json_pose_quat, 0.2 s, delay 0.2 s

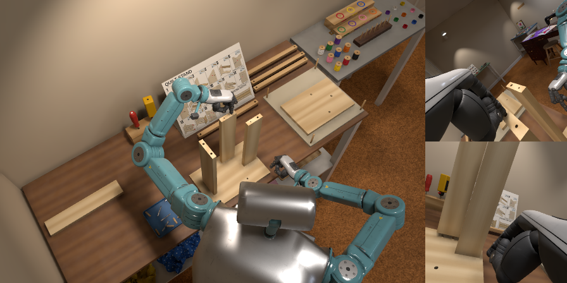R 461 95 928, 2 62 -79, 70 55 45, 0, tips 21 44 81, 17 48 124, 6 44 74. L 470 299 1206, 15 -31 -94, -63 70 -33, 0, tips 21 -44 80, 18 -47 124, 6 -43 74. Base. Camera -305 -16 2397, 45 23 -86, 42 -91 -2
{"right": {"position": [0.461, 0.095, 0.928], "rotation": [0.115, -0.362, -0.873, -0.306], "gripper": 0.000, "thumb": [0.021, 0.044, 0.081], "index": [0.017, 0.048, 0.124], "middle": [0.006, 0.044, 0.074]}, "left": {"position": [0.470, 0.299, 1.206], "rotation": [0.016, -0.344, 0.923, -0.172], "gripper": 0.000, "thumb": [0.021, -0.044, 0.080], "index": [0.018, -0.047, 0.124], "middle": [0.006, -0.043, 0.074]}, "base": [0.000, 0.000, 0.000]}

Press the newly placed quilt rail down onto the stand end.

{"right": {"position": [0.461, 0.096, 0.928], "thumb": [0.022, 0.045, 0.081], "index": [0.017, 0.047, 0.124], "middle": [0.006, 0.043, 0.075]}, "left": {"position": [0.470, 0.299, 1.194], "index": [0.017, -0.049, 0.125]}}
